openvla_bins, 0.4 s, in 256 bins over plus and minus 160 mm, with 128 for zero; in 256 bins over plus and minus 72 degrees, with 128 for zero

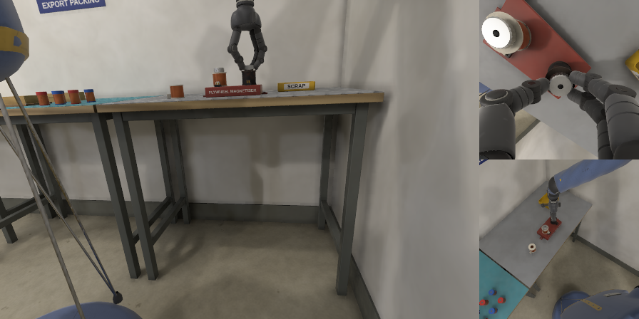R 30 -345 845, 6 95 31, 86 -21 46, 28, tips 0 -26 176, 15 25 178, -15 24 178. Base. Camera 845, -5 -95 -31

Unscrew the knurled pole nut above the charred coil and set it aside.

128 129 129 132 186 148 59 128 119 130 128 137 129 128 135 129 128 128 128
